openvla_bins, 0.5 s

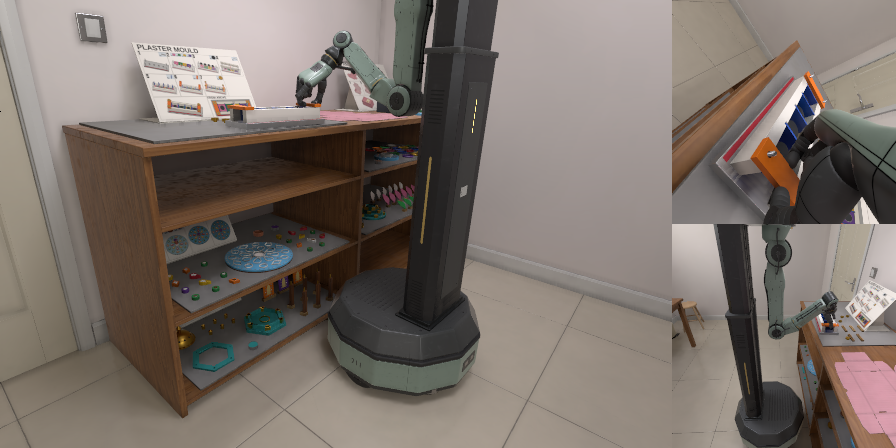R -109 -447 1470, -28 76 59, -71 25 -66, 15, tips 23 32 129, 23 79 130, 8 54 78, -14 51 69. Base. Camera 1045, 2 -94 -35

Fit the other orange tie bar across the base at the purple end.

128 128 128 132 127 131 0 128 131 127 129 125 127 128 128 127 128 129 127 128 128 128
